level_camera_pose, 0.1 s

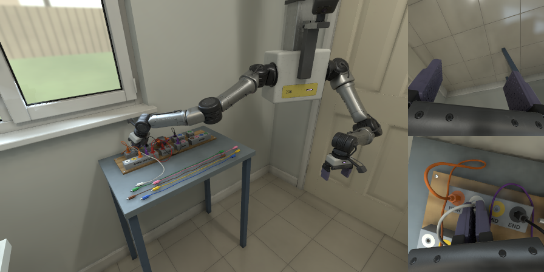R -392 499 963, -49 83 27, 51 2 86, 5. L 584 607 783, 0 100 0, -99 0 -15, 94. Base. Camera 1371, -2 43 90, 100 5 0
R402625491451583527551502586005 L646652446500600500401500485094 B500500500

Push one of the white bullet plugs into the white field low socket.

R402625491451583527551502586017 L647651446500600500401500485094
